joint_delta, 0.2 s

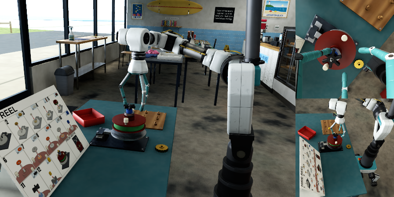R joints 110 23 -89 100 -77 94 65, 457 25 179, -1 0 -100, -98 -21 0, 83, tips 0 -47 200, 42 24 199, -42 24 199. Torso joints 265. Base. Camera 105 1030 540, 28 -92 -29, -95 -30 5

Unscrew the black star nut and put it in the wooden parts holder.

R500479500485498498505502t500498499i500500500m500500500 B500500500
